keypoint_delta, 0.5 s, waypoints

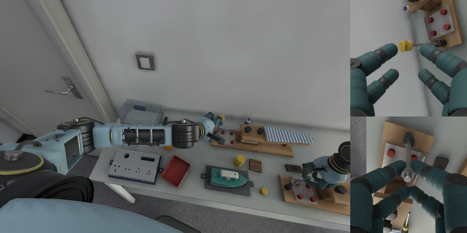R 521 607 176, 8 100 0, -8 1 100, 2, tips 19 -10 130, 19 9 131, -19 6 130, -19 -5 130. L 159 514 354, 62 57 54, -29 80 -52, 25, tips 19 21 131, 19 -21 131, -19 -21 131, -19 21 131. Base. Head 23 52. Camera 1569, 0 79 62, 100 0 0

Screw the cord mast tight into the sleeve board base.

R495500492469500493505500463t500510495i500484492m500486493r500514493 L500500500498504498501496502t500501500i500500500m500499500r500500500 B500500500
